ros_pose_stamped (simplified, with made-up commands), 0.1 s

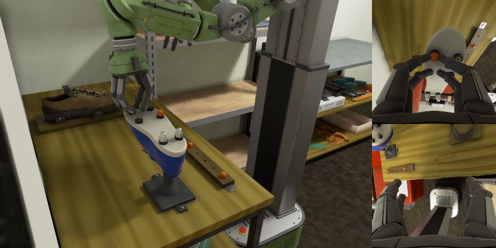R 344 -164 268, 37 32 -87, 0 -94 -34, 126, tips 18 -74 147, 18 74 147, -18 74 147, -18 -74 147. L 637 163 196, -3 18 -98, -98 -18 -1, 15, tips 18 16 147, 18 -15 147, -18 -15 146, -18 14 147. Base. Camera 872 878 538, -43 -77 -47, -88 47 2
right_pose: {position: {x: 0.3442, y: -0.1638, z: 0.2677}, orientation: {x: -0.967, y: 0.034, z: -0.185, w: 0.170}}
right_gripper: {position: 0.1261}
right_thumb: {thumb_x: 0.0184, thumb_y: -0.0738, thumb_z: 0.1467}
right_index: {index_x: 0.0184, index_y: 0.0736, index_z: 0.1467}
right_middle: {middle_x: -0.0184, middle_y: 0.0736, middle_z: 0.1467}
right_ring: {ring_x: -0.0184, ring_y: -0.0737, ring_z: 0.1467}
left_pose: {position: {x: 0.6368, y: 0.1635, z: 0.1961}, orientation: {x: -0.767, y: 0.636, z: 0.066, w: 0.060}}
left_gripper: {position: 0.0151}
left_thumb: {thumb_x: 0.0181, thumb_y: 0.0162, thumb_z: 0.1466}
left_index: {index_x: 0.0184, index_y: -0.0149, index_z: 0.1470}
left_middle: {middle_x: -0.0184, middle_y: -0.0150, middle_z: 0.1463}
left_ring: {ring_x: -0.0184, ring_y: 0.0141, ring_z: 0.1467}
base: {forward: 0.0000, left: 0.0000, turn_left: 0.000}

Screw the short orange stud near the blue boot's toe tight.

right_pose: {position: {x: 0.3443, y: -0.1636, z: 0.2677}, orientation: {x: -0.967, y: 0.033, z: -0.186, w: 0.170}}
left_pose: {position: {x: 0.6399, y: 0.1635, z: 0.1962}, orientation: {x: -0.690, y: 0.718, z: 0.060, w: 0.066}}
left_gripper: {position: 0.0001}
left_thumb: {thumb_x: 0.0181, thumb_y: 0.0122, thumb_z: 0.1446}
left_index: {index_x: 0.0184, index_y: -0.0069, index_z: 0.1440}
left_middle: {middle_x: -0.0184, middle_y: -0.0090, middle_z: 0.1444}
left_ring: {ring_x: -0.0184, ring_y: 0.0071, ring_z: 0.1437}
